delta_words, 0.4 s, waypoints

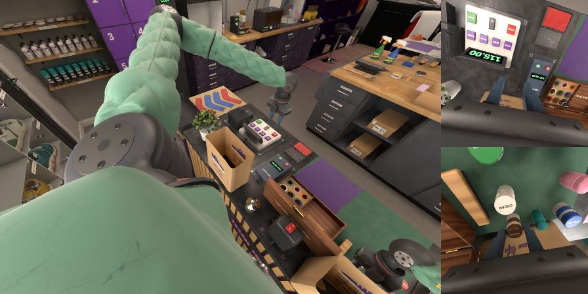R 483 754 15, -28 94 -19, 55 0 -83, 39. L 277 560 639, 0 100 0, 57 0 -82, 40. Base. Head 55 50. Camera 1693, 0 77 64, 100 1 0

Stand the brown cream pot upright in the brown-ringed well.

R right 0 tipaway 0 close 5 L right 0 B500500500
